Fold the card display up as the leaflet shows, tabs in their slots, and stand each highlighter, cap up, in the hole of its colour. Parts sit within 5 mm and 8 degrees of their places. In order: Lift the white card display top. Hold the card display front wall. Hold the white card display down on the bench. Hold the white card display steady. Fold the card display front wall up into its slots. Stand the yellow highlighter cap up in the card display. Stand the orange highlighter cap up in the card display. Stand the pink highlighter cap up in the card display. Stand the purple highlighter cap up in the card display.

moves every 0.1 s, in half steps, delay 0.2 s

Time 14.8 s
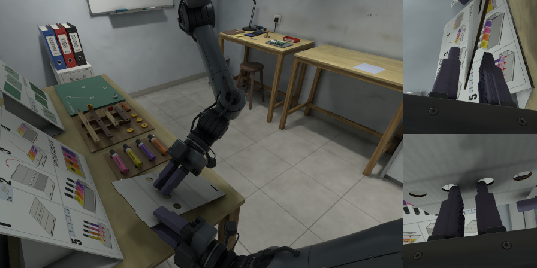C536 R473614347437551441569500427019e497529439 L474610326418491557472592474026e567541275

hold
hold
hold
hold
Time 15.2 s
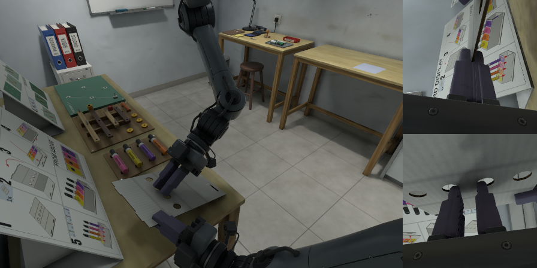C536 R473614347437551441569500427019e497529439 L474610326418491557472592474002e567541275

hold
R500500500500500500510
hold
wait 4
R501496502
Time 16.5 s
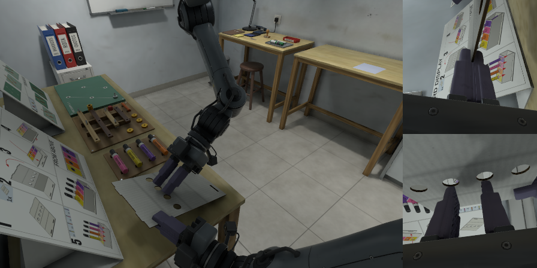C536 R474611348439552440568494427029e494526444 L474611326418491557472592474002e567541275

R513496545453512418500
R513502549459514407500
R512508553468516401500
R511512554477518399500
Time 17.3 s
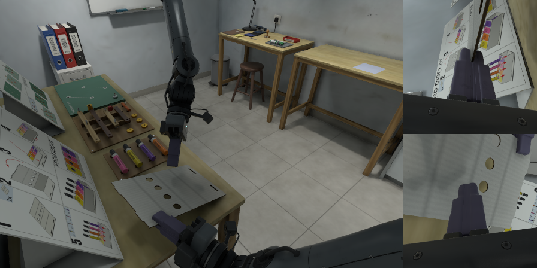C536 R480612369499562422477423440000e470502460 L474611326418491557472592474002e567541275

R508532527523518422500
R505526515520514445500
R504518509514508468500
hold
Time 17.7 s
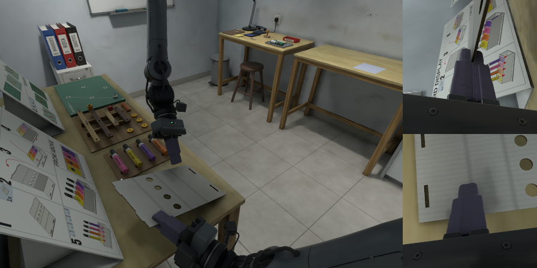C536 R481619376529564429429464439000e466504457 L474610326418491557472592474002e567541275

hold
hold
R499514498500498500500
R499528498 L500498500498500501500
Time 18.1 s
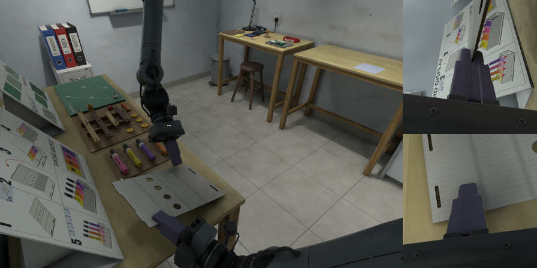C536 R482620377533564431425473439000e466505456 L474610326418491557472592474002e567541275

R501530497 L502496499488502512500
R502526499 L507492501479502522500
R501524502 L510492507475502528500
R501522502 L513492510475502528500
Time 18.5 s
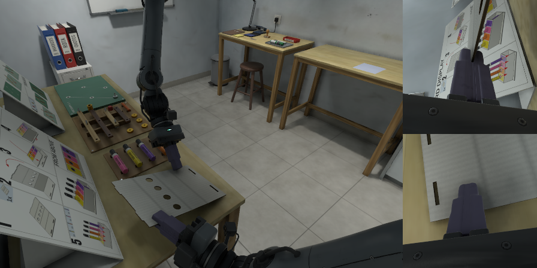C536 R482625376534564431425473439000e467510453 L474610326419490558466588468002e566541274

R500520500 L511494510480502524500
R500518500 L510494509485502520500
R500512500 L512486512478502525500
L517478514469500533500
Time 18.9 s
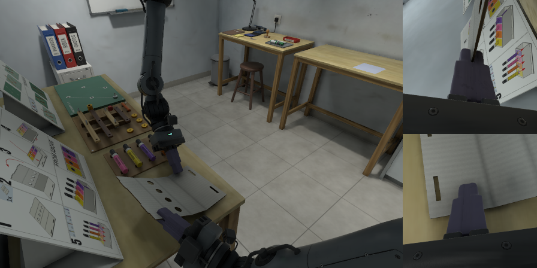C536 R482629376534564431425473439000e468512451 L477609328421485560451573453002e565541275

L523474518465500539500
L525474522460502544500
L528476525455502548500
R501510502 L532478528454502550500
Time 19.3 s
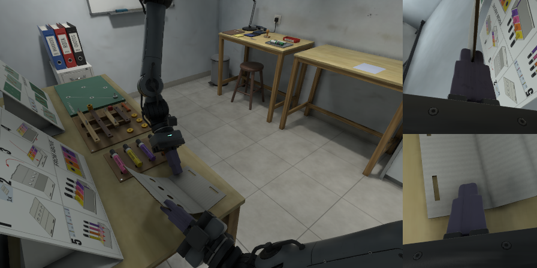C536 R481629376534563430425473439000e468512451 L481604332426480564435545439002e566540271

L535480530452502554500
L536484532449502557500
L539490533445502559500e474494474
L539494535444502562500
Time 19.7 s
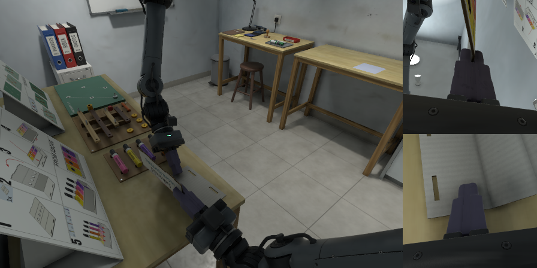C536 R481629376534563430425473439000e468512451 L487599338435478572427493432002e565539266

L542500536444502562500
L542506536442502562500
L539512535441502565500
L538516532439502566500
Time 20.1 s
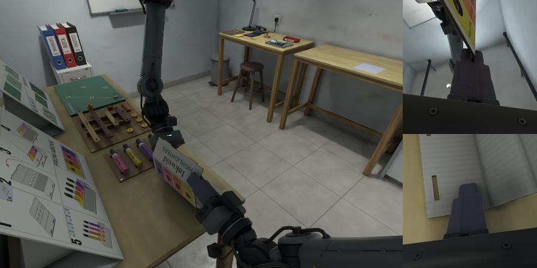C536 R481629376534563430425473439000e468512451 L496598346444483581444435448002e559537261

L535522530439502566500
L534526529439502566500e473494494
L531530526437504567500e493498494
L527532523439504566500e509500496
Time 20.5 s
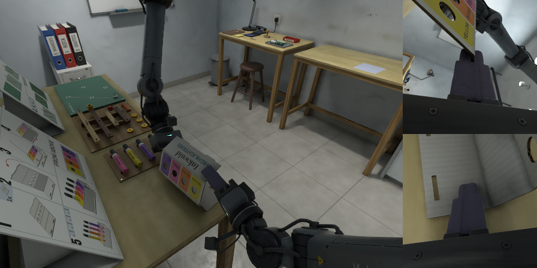C536 R481629376534563430425473439000e468512451 L504602353449496586487402488002e553536259

L523534518439502566500e512504503
L520534515441502565500e512506508
L516536511442502562500e515508515
L512534508443502560500e518508521
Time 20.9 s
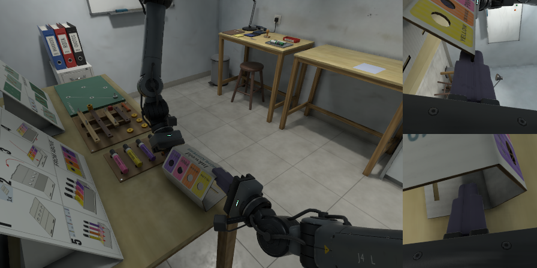C536 R481629376534563430425473439000e468512451 L509610358447510584535412533002e556537260

L508530503448502556500e516508521
L504526498453502551500e510508522
L498520496458500544500e511506519
L498516495464500538500e512506517
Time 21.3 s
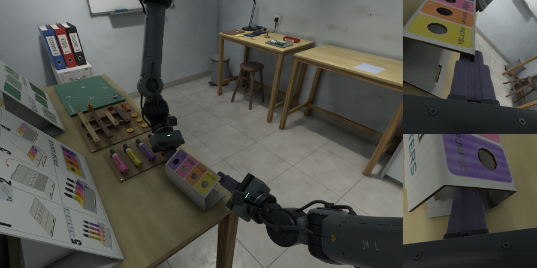C536 R481629376534563430425473439000e468512451 L511616360442519579563449559002e559538264

L498512495472500530500e505504517
L498512496477500523500e503504516
L500510496485500515500
L501506497491500510500
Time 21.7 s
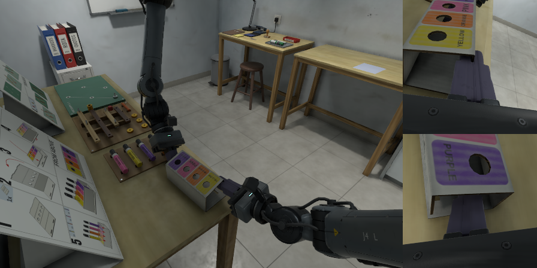C536 R481629376534563430425473439000e468512451 L510620359436522573573487568002e561540269

L501504497494500507500
L501502497495500504500
hold
L502502499
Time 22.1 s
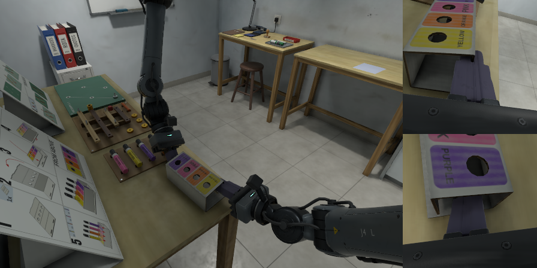C536 R481629376534563430425473439000e468512451 L510621359434522571573499568002e562540271

hold
hold
hold
hold
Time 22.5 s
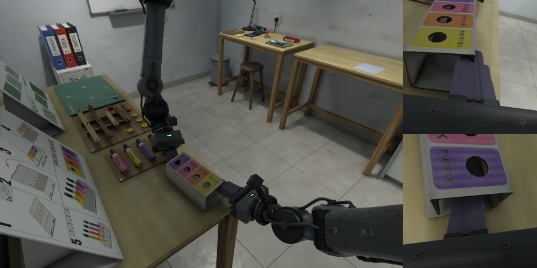C536 R481629376534563430425473439000e468512451 L510622359434522571573500568002e562540272

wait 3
L504506498
L504510498
L503510497
L501508497
L501508497
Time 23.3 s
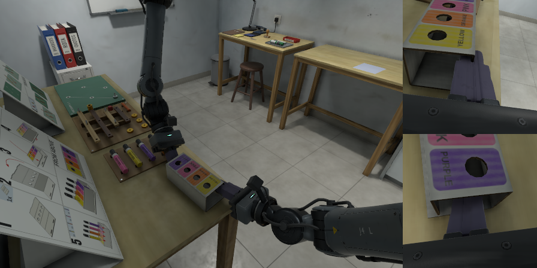C536 R481629376534563430425473439000e468512451 L510623359434522571573500568002e562541273

L503508497
hold
hold
L504504498
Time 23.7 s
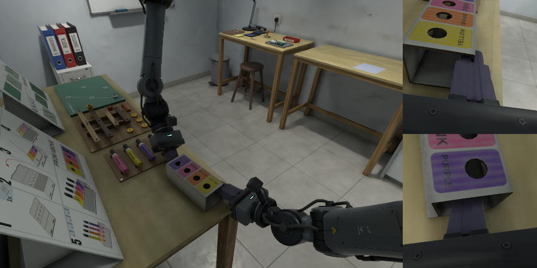C536 R481629376534563430425473439000e468512451 L510624359433522571573501568002e562541275

L504500498
L504498498
L504496498
hold
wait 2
